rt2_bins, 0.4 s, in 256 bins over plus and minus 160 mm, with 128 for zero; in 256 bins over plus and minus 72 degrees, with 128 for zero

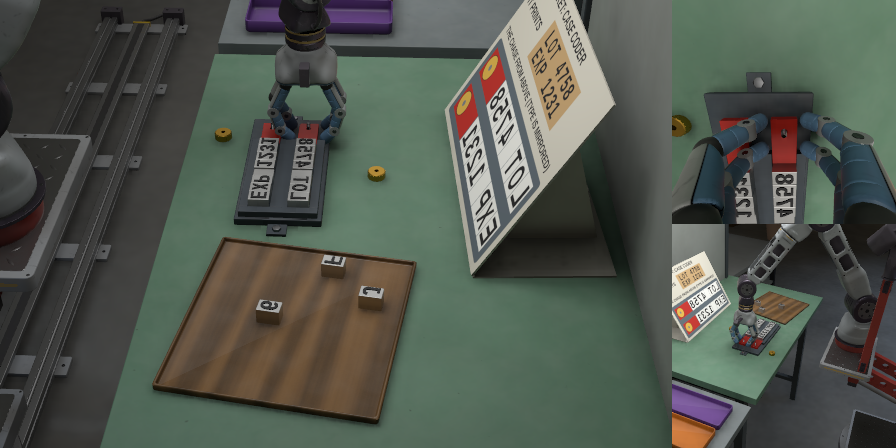R 739 231 26, 0 1 -100, 100 2 0, 35, tips 18 -25 146, 18 26 146, -18 26 146, -18 -26 146. Camera 857 -1201 927, -4 80 -60, 100 5 -1

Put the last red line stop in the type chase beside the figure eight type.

0 135 122 148 128 127 135 184 128 128 128 128 128 128 128 127 128 128 128 128
